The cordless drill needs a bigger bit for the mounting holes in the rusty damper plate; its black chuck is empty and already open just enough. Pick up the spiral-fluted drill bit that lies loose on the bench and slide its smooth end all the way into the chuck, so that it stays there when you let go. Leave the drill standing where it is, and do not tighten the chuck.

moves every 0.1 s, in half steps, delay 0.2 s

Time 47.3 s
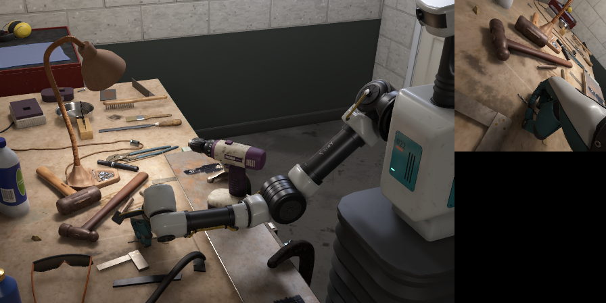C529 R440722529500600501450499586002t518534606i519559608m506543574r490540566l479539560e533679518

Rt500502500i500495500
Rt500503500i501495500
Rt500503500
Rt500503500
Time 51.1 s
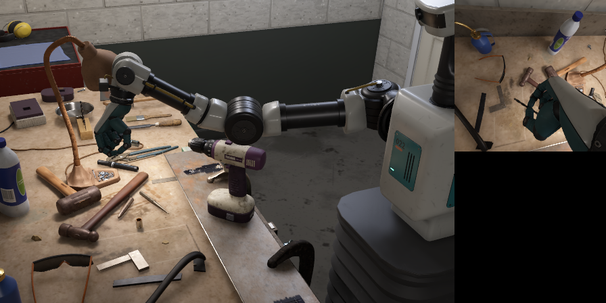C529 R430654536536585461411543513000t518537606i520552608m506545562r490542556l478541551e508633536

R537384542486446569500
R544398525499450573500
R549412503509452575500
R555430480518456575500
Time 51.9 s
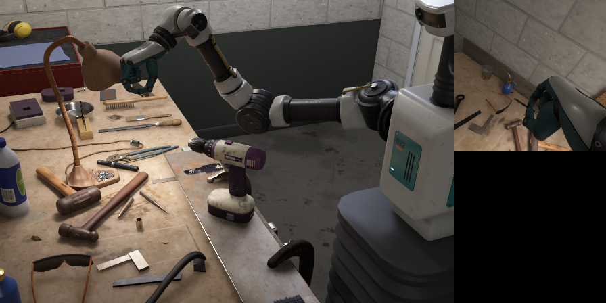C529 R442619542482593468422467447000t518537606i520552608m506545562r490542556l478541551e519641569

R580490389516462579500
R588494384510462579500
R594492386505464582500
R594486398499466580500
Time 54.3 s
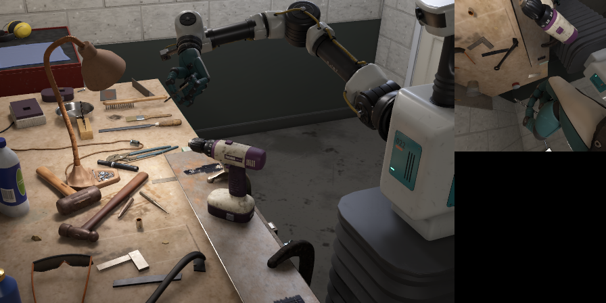C529 R464617540458516411557582488000t518537606i520552608m506545562r490542556l478541551e550589598

R463484633581490541500
R474502626575486535500
R485516604560486524500
R494520572542490514500
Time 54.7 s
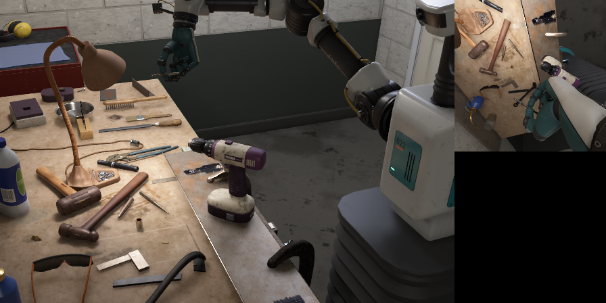C529 R456615565455547424532588535000t518537606i520552608m506545562r490542556l478541551e549580592

R498512537523496507500
hold
hold
R501498498
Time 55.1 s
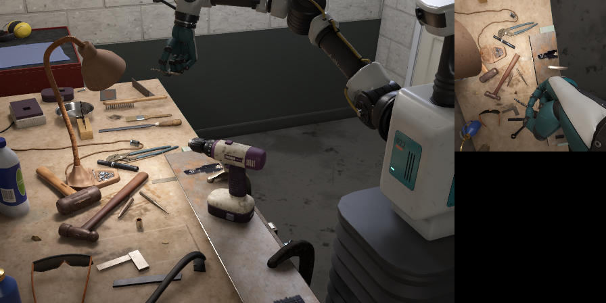C529 R455618577455560434522579557000t518537606i520552608m506545562r490542556l478541551e551579593

hold
R500502500
R503512499e496518501
R503524499e496532501
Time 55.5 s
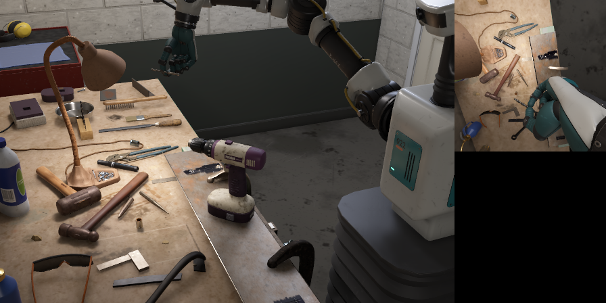C529 R455618577454560435522579557000t518537606i520552608m506545562r490542556l478541551e551579593

R501538496e496548501
R501546496e496554501
R501556496e494560504
R501556496e496560505
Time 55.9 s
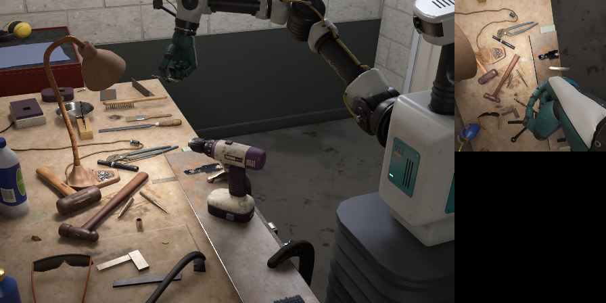C529 R454624577454560435522579557000t518537606i520552608m506545562r490542556l478541551e551584593

R503548499e495556503
R503544499e495554503
R503540499501500498500e496552501
R503542497e494554500
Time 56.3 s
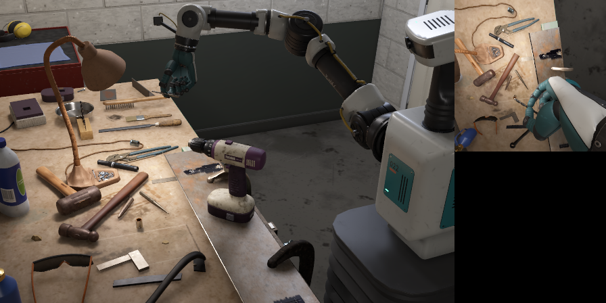C529 R454635577454560435522579557000t518537606i520552608m506545562r490542556l478541551e550595594

R501544496e495556503
R501548496e496560505
R501548498e496560505
R503546499e496560505
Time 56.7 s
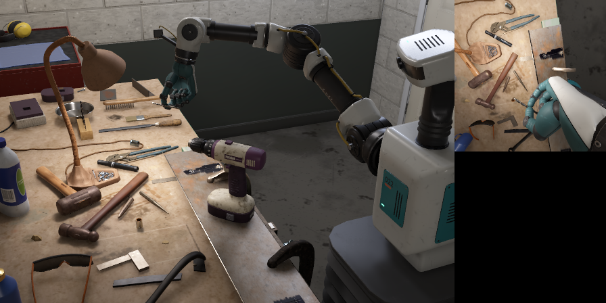C529 R454644577455561435523579558000t518537606i520552608m506545562r490542556l478541551e550604594

R503544499e496560505
R503544497e496560505
R503546497e496562507
R503544497e496562507
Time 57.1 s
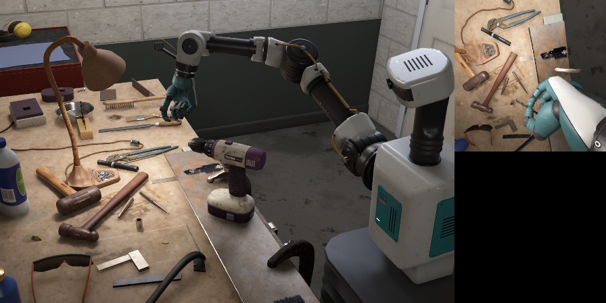C529 R454654577455561435523578558000t518537606i520552608m506545562r490542556l478541551e549615595

R504542499e496562507
R504542499e496562507
R504538499e496562507
R504530499e497558503
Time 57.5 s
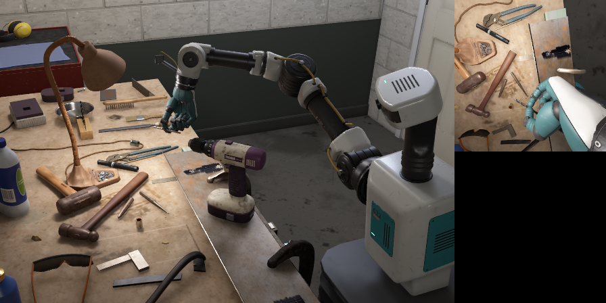C529 R454663577455561435523579558000t518537606i520552608m506545562r490542556l478541551e549626596

R504520499499498502500e497548501
R506506500e499530502
hold
hold
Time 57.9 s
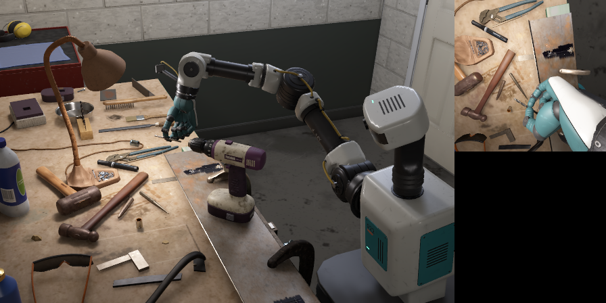C529 R454669577455561434522579557000t518537606i520552608m506545562r490542556l478541551e548636597

R503498497
hold
hold
R510498495507502498500
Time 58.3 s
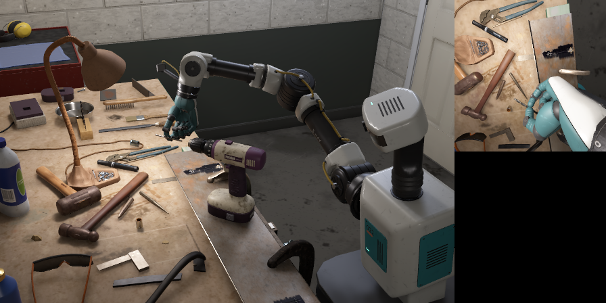C529 R455668577455560434522579557000t518537606i520552608m506545562r490542556l478541551e549637597

R518498491513502494500
R523496488515502492500
R521496488513500492500
R518498491513500494500
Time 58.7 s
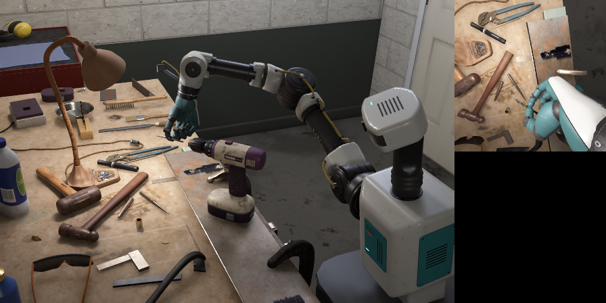C529 R456668577456564438524576561000t518537606i520552608m506545562r490542556l478541551e549636596

R515498492510500495500
R510498495506500496500
hold
hold
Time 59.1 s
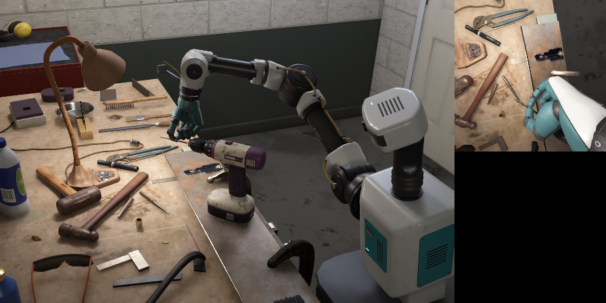C529 R459669575458571443527570566000t518537606i520552608m506545562r490542556l478541551e550633595

hold
hold
hold
R503498497
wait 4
R504494499
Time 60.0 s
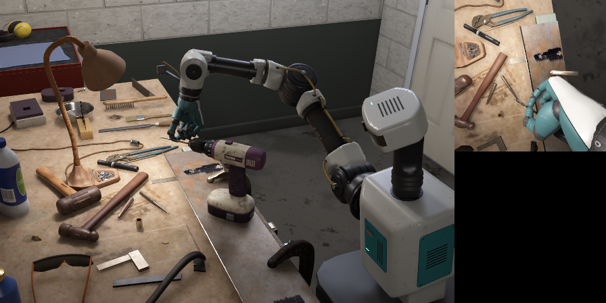C529 R459669575459571443528569566000t518537606i520552608m506545562r490542556l478541551e549632594

R506494500
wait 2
R505496497
hold
R506496496
R505498497
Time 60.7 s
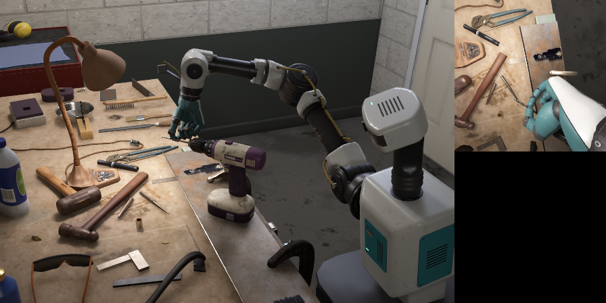C529 R460668575459571443528569566000t518537606i520552608m506545562r490542556l478541551e550632595

R505498497
hold
R505496497
hold
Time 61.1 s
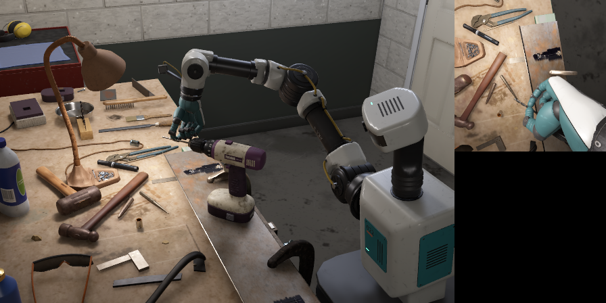C529 R460668575459571443528569566000t518537606i520552608m506545562r490542556l478541551e550633595

R507496498
hold
R507496498
hold
hold
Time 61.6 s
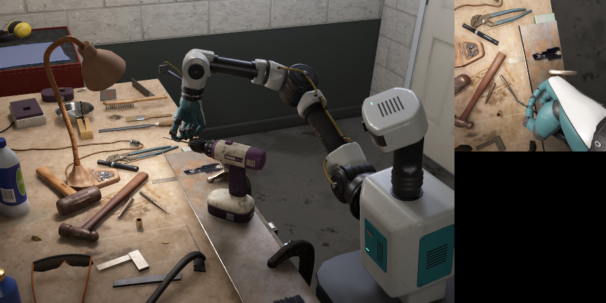C529 R461668575459571443528569566000t518537606i520552608m506545562r490542556l478541551e551633595

hold
R503496497
hold
R506496496
hold
R508496496
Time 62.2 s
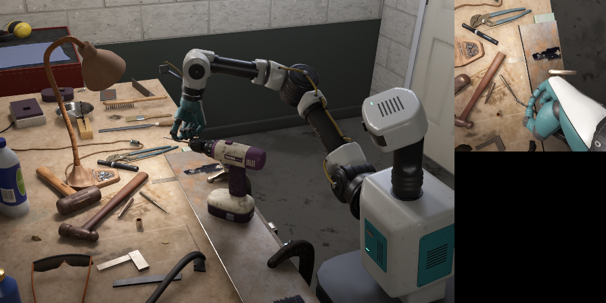C529 R461668574459571443528569566000t518537606i520552608m506545562r490542556l478541551e551633595

hold
R507498498
hold
hold
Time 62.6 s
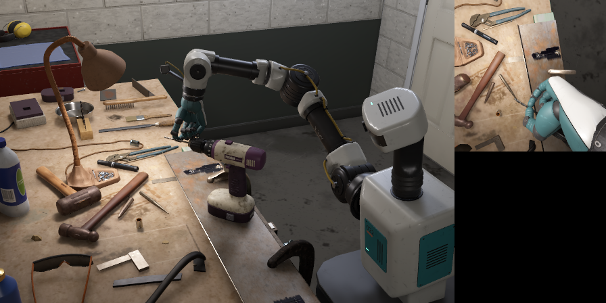C529 R462668574459571443528569566000t518537606i520552608m506545562r490542556l478541551e551633596

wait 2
R506494496
R508494494
R511494493
R513496494
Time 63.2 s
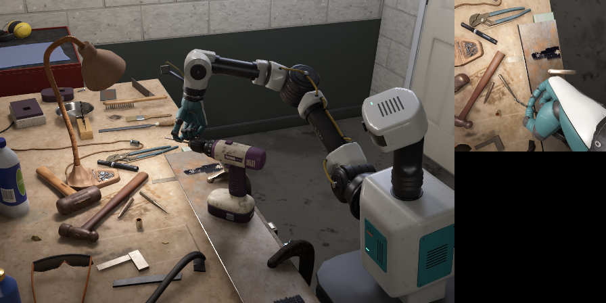C529 R462668574459571443528569566000t518537606i520552608m506545562r490542556l478541551e551634596

R513496494
R515496494
R513496494
R513496494
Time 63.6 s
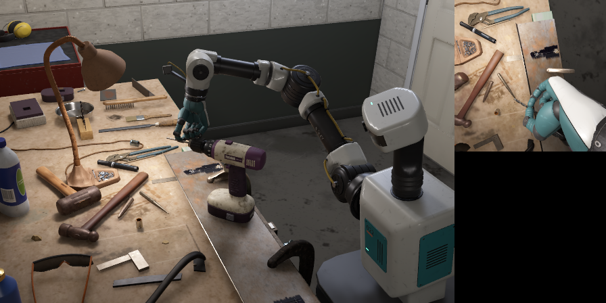C529 R464668573459571443528569566000t518537606i520552608m506545562r490542556l478541551e552634597

R513498494
R512498495
R509496497
R508496496
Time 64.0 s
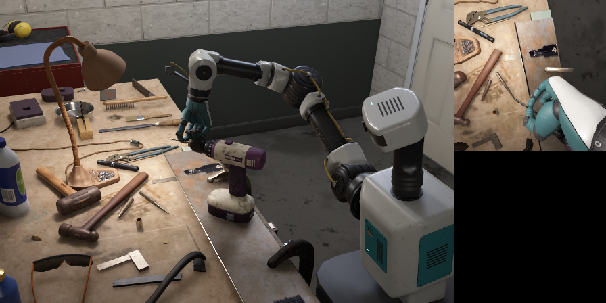C529 R465668572459571443528569566000t518537606i520552608m506545562r490542556l478541551e553636598

hold
R506498496
R508498496
R508500496
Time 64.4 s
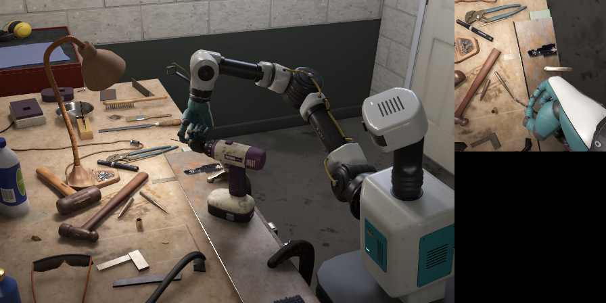C529 R467668572459571443528569566000t518537606i520552608m506545562r490542556l478541551e554636599

hold
hold
hold
Rt499502498i500498499
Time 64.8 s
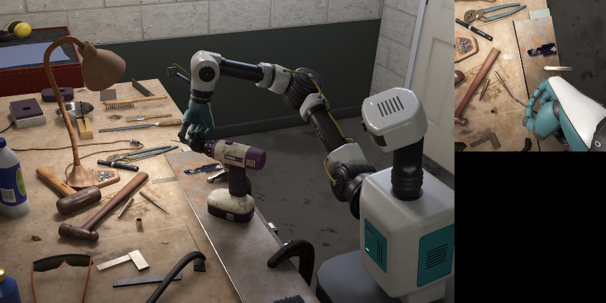C529 R467669571459571443528570566000t519537606i520552608m506545562r490542556l478541551e554637599

Rt499500500i500499500
Rt500498500i500502500
Rt500496500i500505500
Rt500490500i499514500m500499503r500499502l500499501
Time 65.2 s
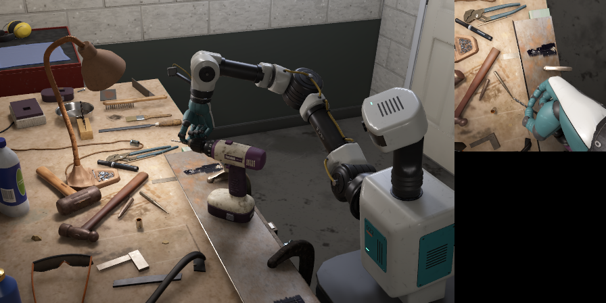C529 R467669571459571443528569566000t519537606i519552608m506545562r490542556l478541551e554637599

Rt499486501i498518500m500499507r501497503l501498505
Rt498489501m500498507r500499506l500499504
Ri498508500m500499507l500499503
Rt499498499m500500505r500500503l500499504
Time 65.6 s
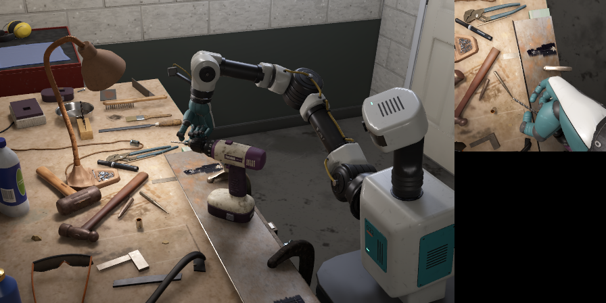C529 R467669571459571443528569566015t518525607i518567608m506543567r490540559l478540553e554637599

Rm500501504r500500502l501499504
Rr500500502l501500504
Rr500500502
Rr500500502
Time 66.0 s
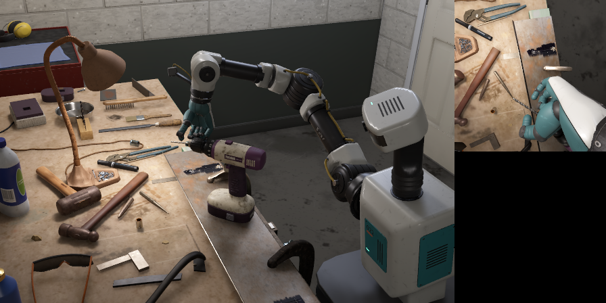C529 R467669571459571443528569566020t517522606i517572608m506543573r490540563l478539558e554637599

Rr500500502
R505490504
R510482509
R514470521
R515460532
R510450545
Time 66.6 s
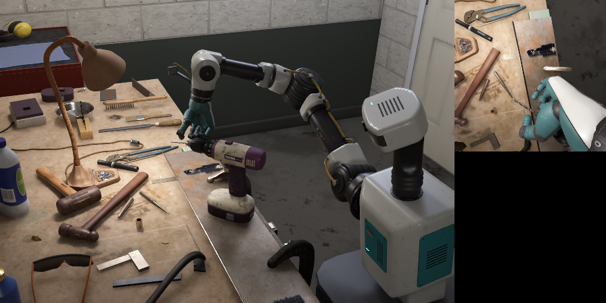C529 R468668572459571443528569566021t517522606i517572608m506544574r490540566l479539560e554637599

R502442558
R500450551
R499468529
R502488507502500501500
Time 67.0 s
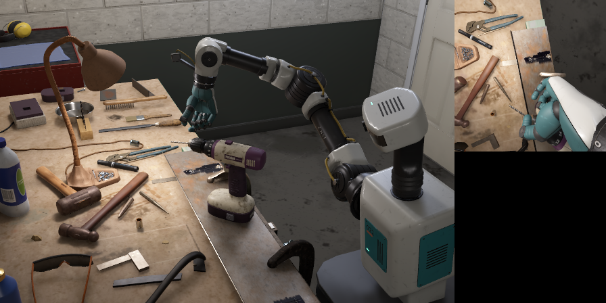C529 R469660580459571443528570566021t517522606i517572608m506544574r490540566l479539560e556635598

hold
hold
R503496499
hold
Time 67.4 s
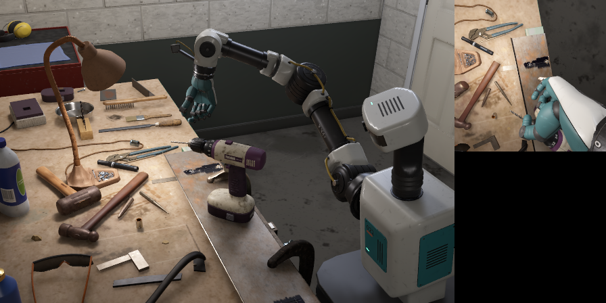C529 R469656584459571443528569567021t517522606i517572608m506544574r490540566l479539560e556633597

hold
hold
hold
hold
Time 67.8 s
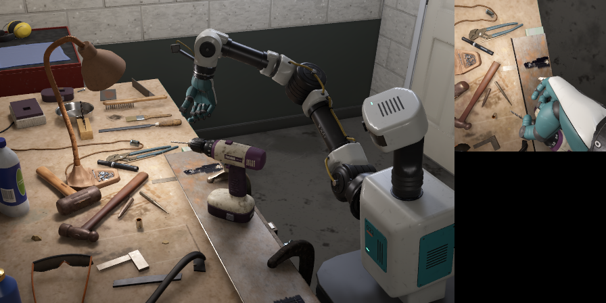C529 R469656584459571443528569567021t517522606i517572608m506544574r490540566l479539560e556633597

hold
hold
hold
hold
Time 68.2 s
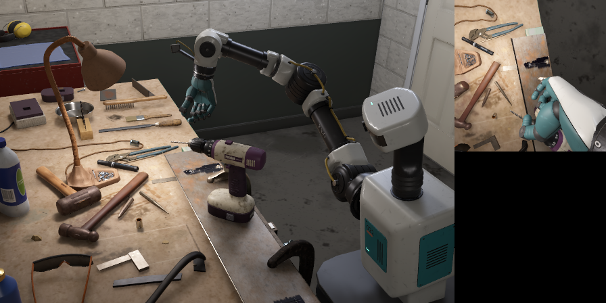C529 R469656584459571443528569567021t517522606i517572608m506544574r490540566l479539560e556633597

done
